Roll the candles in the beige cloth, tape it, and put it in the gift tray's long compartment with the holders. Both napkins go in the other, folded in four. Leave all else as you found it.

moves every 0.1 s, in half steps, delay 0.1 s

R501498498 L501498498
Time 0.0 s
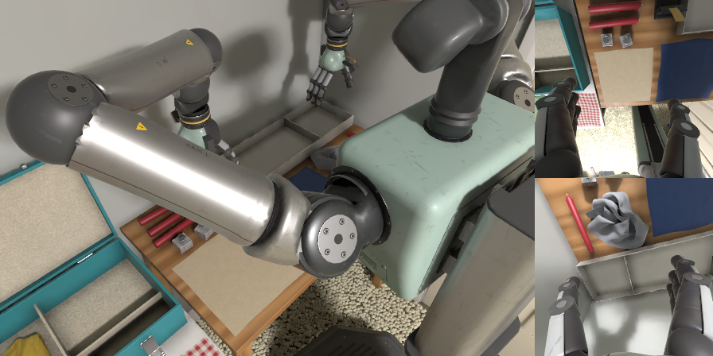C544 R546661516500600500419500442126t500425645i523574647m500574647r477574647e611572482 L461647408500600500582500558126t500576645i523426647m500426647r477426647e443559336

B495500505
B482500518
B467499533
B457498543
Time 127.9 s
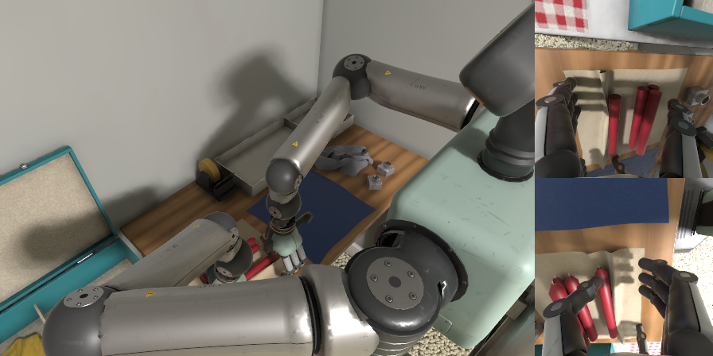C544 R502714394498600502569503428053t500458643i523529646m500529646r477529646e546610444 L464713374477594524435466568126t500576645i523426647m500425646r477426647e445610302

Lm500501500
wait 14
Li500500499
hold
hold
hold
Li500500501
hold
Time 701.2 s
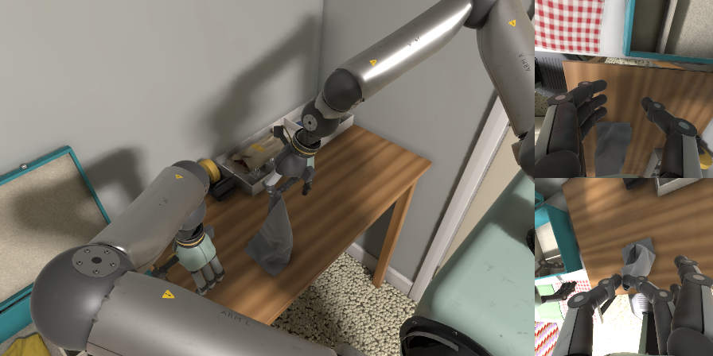C544 R500665410462592506578528557000t500489644i523578645m500506644r477578645e592562424 L454689371494600506429492570049t500534645i523467647m500468647r477467647e453586299

R525520504494504503500e520534531
R529526506491506502500e525536531
R532530506491506502500e527532527
R535532506493506501500e531540531
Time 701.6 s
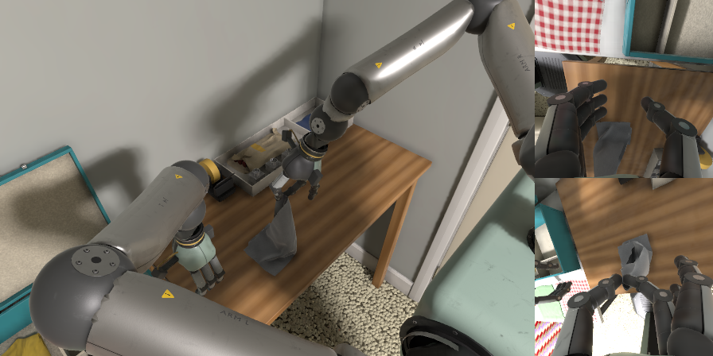C544 R505669411461592503579532552000t500489644i523578645m500506644r477578645e597568429 L454689371494600506429492570049t500534645i523467647m500468647r477467647e453586299

R535528506493508501500e535548533
R535530506491508502500e535544527
R532528506494506503500e534544526
R532524506494506503500e536546525
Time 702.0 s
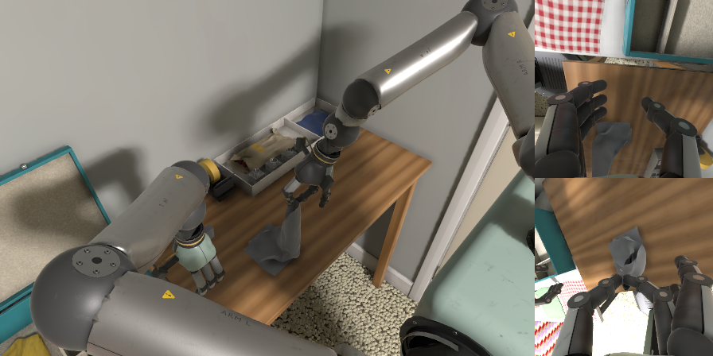C544 R512676413460592500581536546000t500489644i523578645m500506644r477578645e605577436 L454689371494600506429492570049t500534645i523467647m500468647r477467647e453586299

R532524506493506501500e536540519
R535526506493506501500e536530513
R538526506493506501500e536528510
R536526508493506501500e540536512
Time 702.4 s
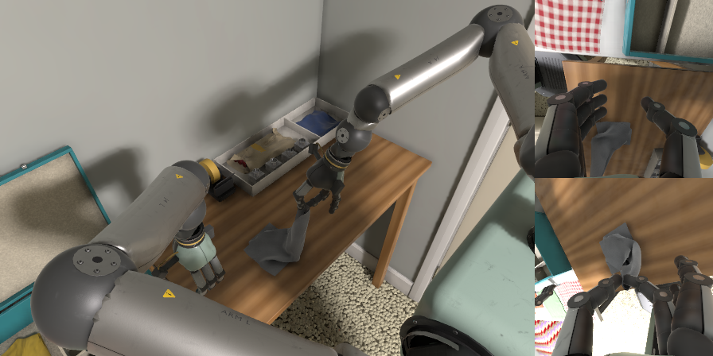C544 R518681414459591497583538541000t500489644i523578645m500506644r477578645e613585440 L454689371494600506429492570049t500534645i523467647m500468647r477467647e453586299

R536526508493508501500e543546512
R536526508493508501500e539542508
R536524508494506500500
R532520506494506500500
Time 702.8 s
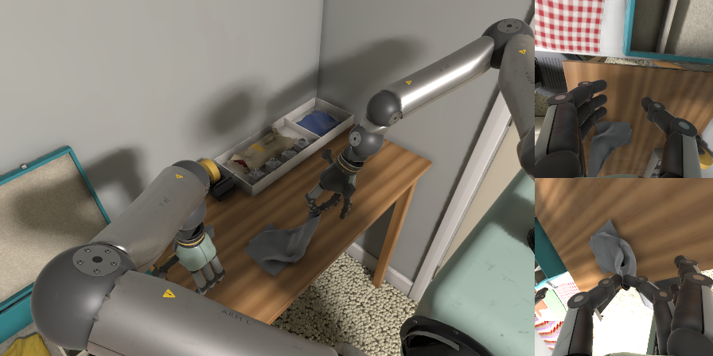C544 R526687416458591495584541534000t500489644i523578645m500506644r477578645e623593442 L454689371494600506429492570049t500534645i523467647m500468647r477467647e453586299

R528516504496506501500
R522514504496504501500
R517512501e520522501
R511506501e515522502
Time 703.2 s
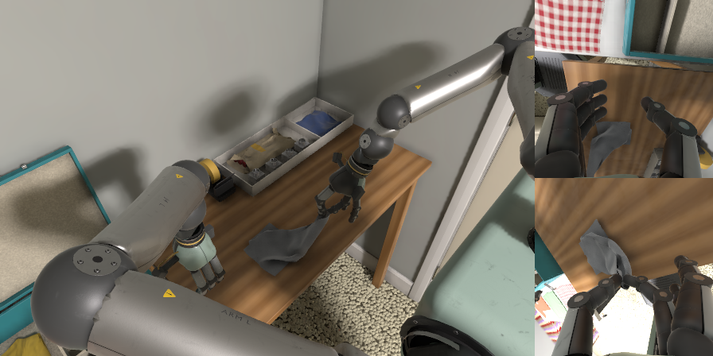C544 R533692418457590492586543529000t500489644i523578645m500506644r477578645e630597442 L455689371494600506429492570049t500534645i523467647m500468647r477467647e453586299

Re507516502
R501498499500502500500
hold
R500498497500500500500
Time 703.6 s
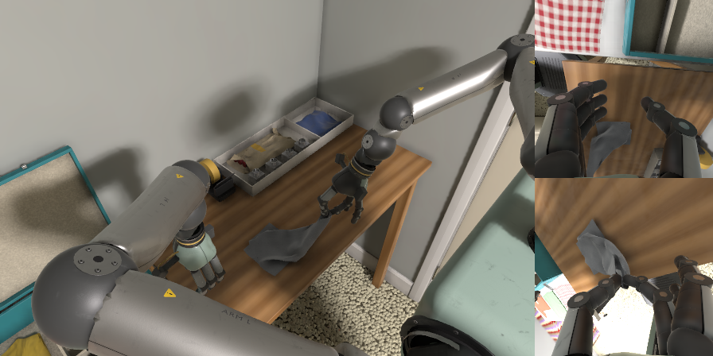C544 R534693418457590492586543528000t500489644i523578645m500506644r477578645e633601442 L455689371494600506429492570049t500534645i523467647m500468647r477467647e453586299

hold
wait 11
L504500502500502500500
L510502508499506499500
L516506518495512497500
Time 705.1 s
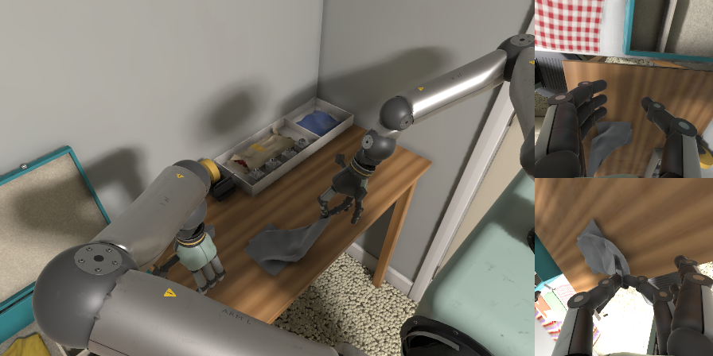C544 R534693418457590492586543528000t500489644i523578645m500506644r477578645e633601442 L455689372494600506429492570049t500534645i523467647m500468647r477467647e453586299

L521508527493518495500
L528512531493522495500
L532514536492526494500
L535514539492528494500
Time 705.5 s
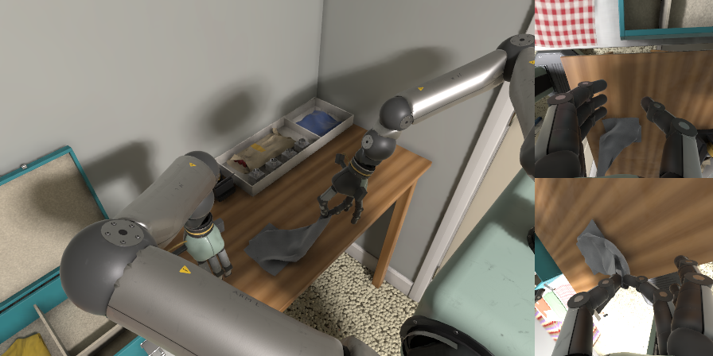C544 R534693418457590492586543528000t500489644i523578645m500506644r477578645e632601442 L460692378498600501441498580049t500534645i523467647m500468647r477467647e456587308

L535516542492528494500
L536518540490528495500
L535518539490528495500
L532520536493528495500
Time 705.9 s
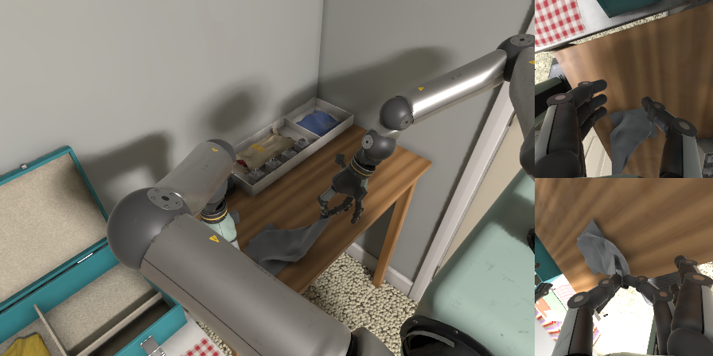C544 R534693418457590492586543528000t500489644i523578645m500506644r477578645e633601442 L467695386501600495457506590049t500534645i523467647m500468647r477467647e463590322

L525518531496526496500
R500498497 L521516524497520497500
L517518519499518499500
L515520516499518499500
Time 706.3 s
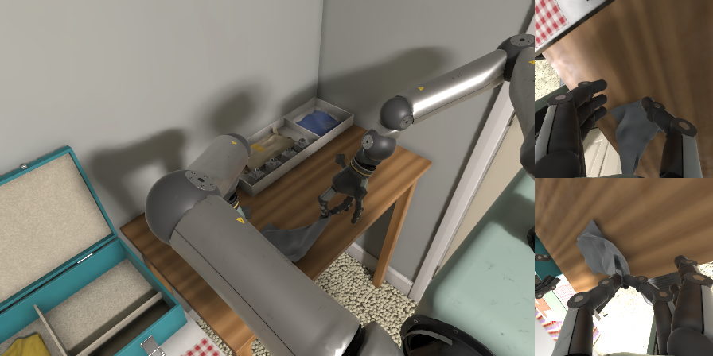C544 R534693418457590492586543528000t500489644i523578645m500506644r477578645e633601442 L473700394503599489476511597049t500534645i523467647m500468647r477467647e470593333

L513522515500516500500
L515524514500516500500
L514524512500516500500e519528524
L511522512500516500500e516530521
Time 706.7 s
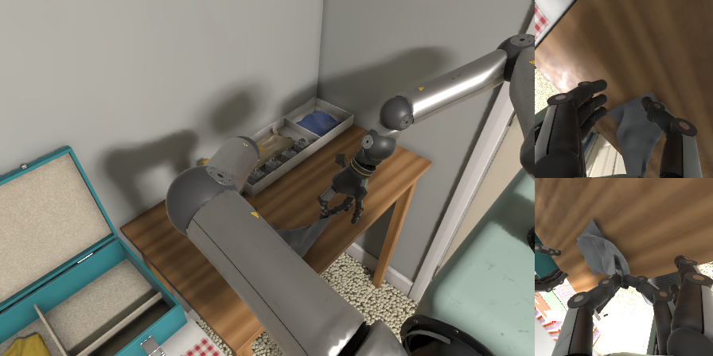C544 R534693418457590492586543528000t500489644i523578645m500506644r477578645e633601442 L476705398502599488488512598049t500534645i523467647m500468647r477467647e475597339

L509522510500514500500e519526521
L508520509500512500500e520518519
L508518506500510500500
L505510503501506501500
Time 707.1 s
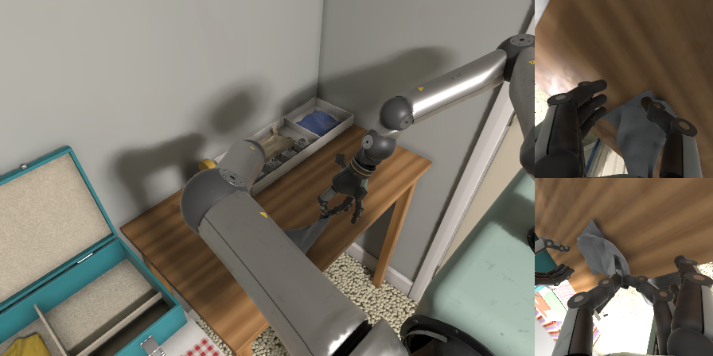C544 R534693418457590492586543528000t500489644i523578645m500506644r477578645e633601442 L478710401501599487499513599049t500534645i523467647m500468647r477467647e478601343

L503506500501504501500
Le504514504
L500500497
L500498497500500500500
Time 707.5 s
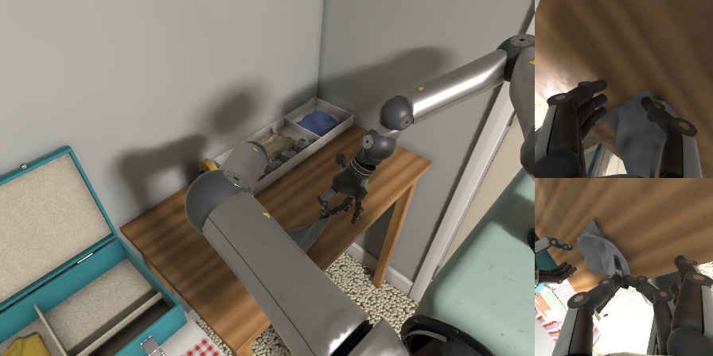C544 R534693418457590492586543528000t500489644i523578645m500506644r477578645e633601442 L479712402500599487502513599049t500534645i523467647m500468647r477467647e480603344

hold
hold
hold
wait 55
L502502496
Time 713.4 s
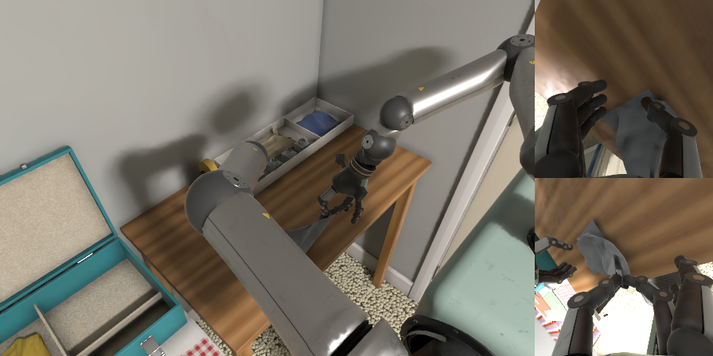C544 R534693418457590492586543528000t500489644i523578645m500506644r477578645e633601442 L479712402500599487502513599049t500534645i523467647m500468647r477467647e480603344

L501506499
L501510499
L501512499
L503514500
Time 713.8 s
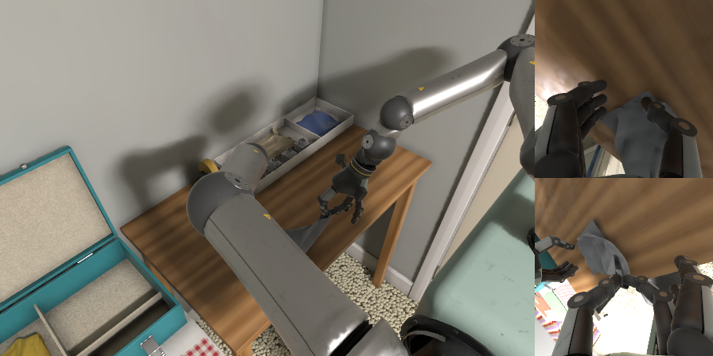C544 R534693418457590492586543528000t500489644i523578645m500506644r477578645e633601442 L479714402500599487502513599049t500534645i523467647m500468647r477467647e480605344

L503514500
L503514500
L501510499
L501506499e503522503
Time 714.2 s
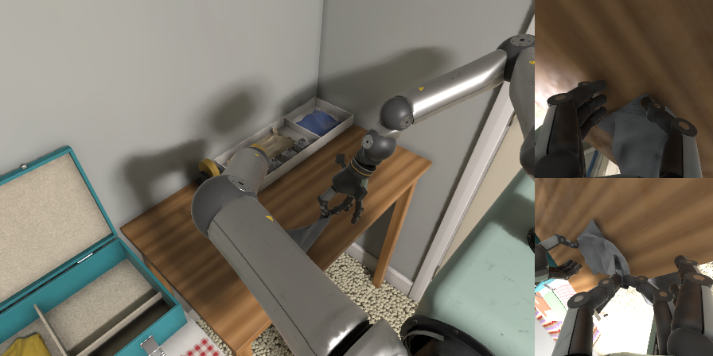C544 R534693418457590492586543528000t500489644i523578645m500506644r477578645e633601442 L480717403500599487502513599049t500534645i523467647m500468647r477467647e481607345

Le501520501
hold
L499502496
hold
Lt500502500
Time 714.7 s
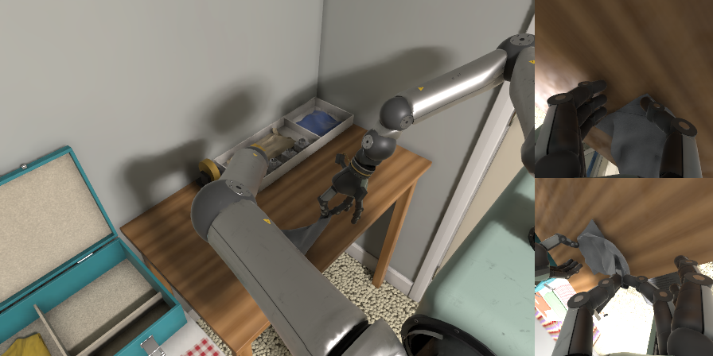C544 R534693418457590492586543528000t500489644i523578645m500506644r477578645e632601442 L480717403500599488502512599048t500533645i523467647m500468647r477467647e480609345

hold
hold
Lt500502501
hold
Lt500503501
hold
hold
hold
hold
hold
hold
Lt500504501
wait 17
R500500497 L497502497t500504500
R500502497500502500500 L495502497
R502504496499502499500 L492502497
R503506495500504497500 L489502497
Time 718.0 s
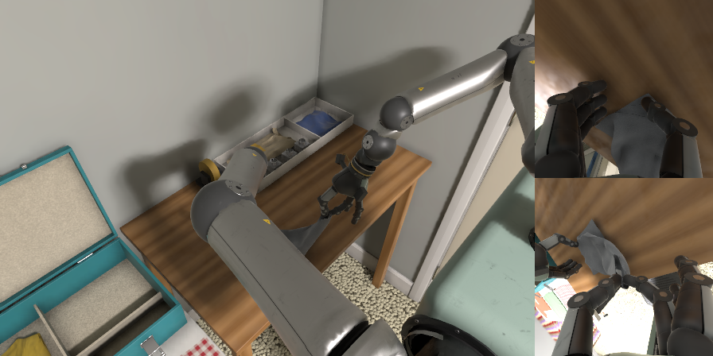C544 R534693418457590492586543528000t500489644i523578645m500506644r477578645e632601442 L479717403500599488502512599050t500535645i523467647m500468647r477467647e480609345

R505508493500506497500 L485502495
R506510492500506497500 L480502496t500501501
R508512490500506497500 L478502496
R508512490500508497500 L475502496t500500501
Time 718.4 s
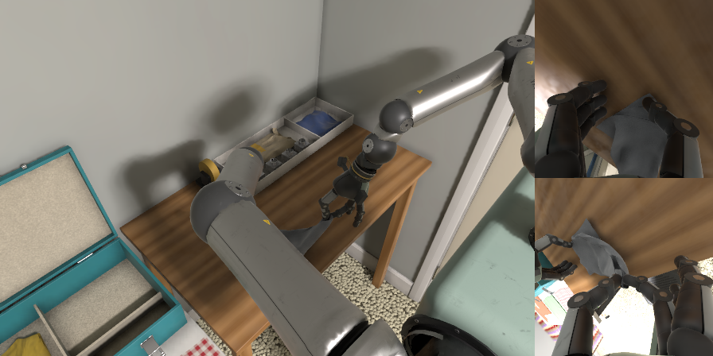C544 R535695418458591493587542524000t500489644i523578645m500506644r477578645e631601443 L477717403500599488502512599051t500537645i523467647m500468647r477467647e480610345

R508514490499508496500 L472502496
R508516490499508496500 L471502494
R508516490499508496500 L471502494t500499500
R509516489500510494500 L471502494
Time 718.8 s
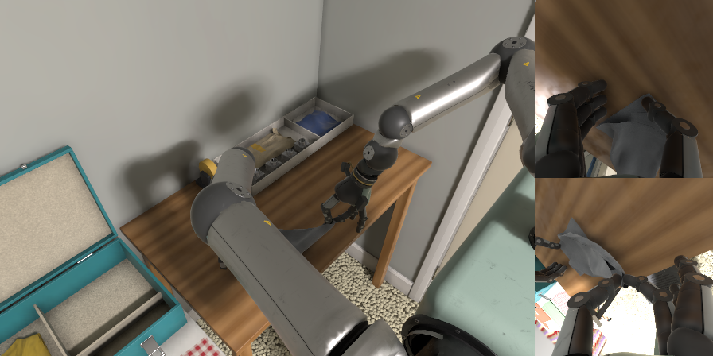C544 R537699416461592495590539519000t500489644i523578645m500506644r477578645e630602443 L471717403500599488502512599050t500536645i523467647m500468647r477467647e480610345

R509516489502510496500 L469502496
R509516489500508497500 L470502497e511528509
R509516489499508496500 L472502496
R509516489500510494500 L473502494
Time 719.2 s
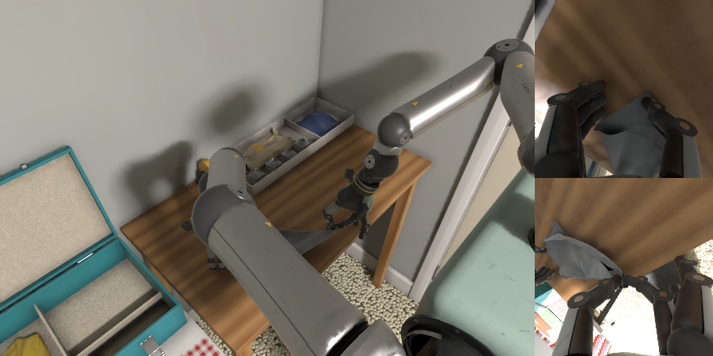C544 R539703414463593498592537512000t500489644i523578645m500506644r477578645e628604443 L464717403500599488502512599049t500534645i523467647m500468647r477467647e480613345

R508514490500508494500 L473502494
R508514490499508496500 L475502496
R508512490500508497500 L476502494
R506510492500506497500 L481500493
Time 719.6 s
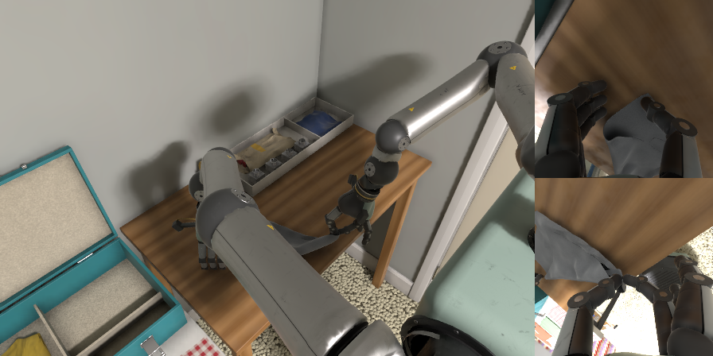C544 R541706413467594499594533506000t500489644i523578645m500506644r477578645e625605444 L458717403500599488502512599049t500534645i523467647m500468647r477467647e482615346

R505508493500504497500e484498501 L483502493
R505506493500504497500 L488502495
R503504495 L490502495
R503502497500502500500 L493502493
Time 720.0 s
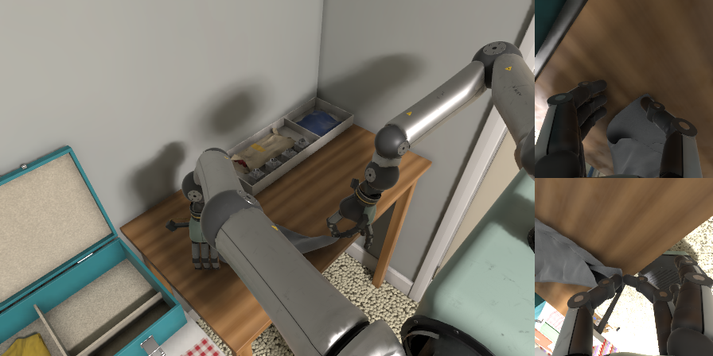C544 R542709412468595500595532502000t500489644i523578645m500506644r477578645e622605444 L455717403500599488502512599048t500534645i523467647m500468647r477467647e483617347

R501500499
L499502493t500502501
hold
hold
Lt500502500
